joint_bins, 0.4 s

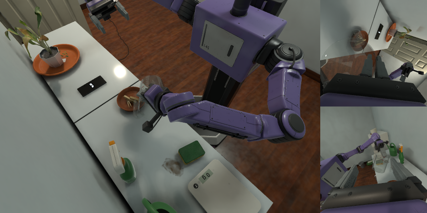R joints 132 77 65 95 20 -85 142, 481 -255 1204, 9 98 -15, 98 -11 -14, 94. L joints 84 34 115 84 95 78 36, 566 1 1075, 4 -83 -56, 18 -55 82, 13. Torso joints 679. Camera 740 315 1562, -33 -42 -85, -75 66 -3

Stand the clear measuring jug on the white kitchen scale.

128 128 128 128 128 128 128 255 156 164 109 151 98 154 104 0 128
